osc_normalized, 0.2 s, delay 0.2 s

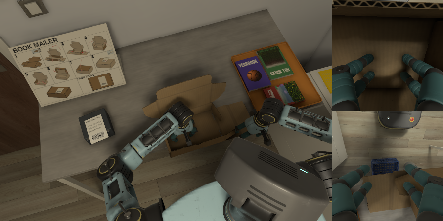R 342 -227 923, 6 15 -99, -4 99 15, 62, tips 18 -39 131, 19 39 132, -19 39 131, -19 -39 131. L 428 29 898, 5 0 -100, -5 100 0, 49, tips 18 33 131, 19 -33 131, -19 -33 131, -19 33 131. Base. Camera 22 112 1977, 44 -4 -90, -26 -96 -9

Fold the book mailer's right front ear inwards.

[0.067, 0.179, 0.013, 0.001, 0.005, 0.000, -0.11, 0.000, 0.000, 0.000, 0.000, 0.000, 0.000, 0.000, 0.000, 0.000, 0.000, 0.000, 0.000, 0.002, 0.001, -0.001, 0.000, 0.000, 0.000, -0.06, 0.000, 0.000, 0.000, 0.000, 0.000, 0.000, 0.000, 0.000, 0.000, 0.000, 0.000, 0.000, 0.000, 0.000, 0.000]
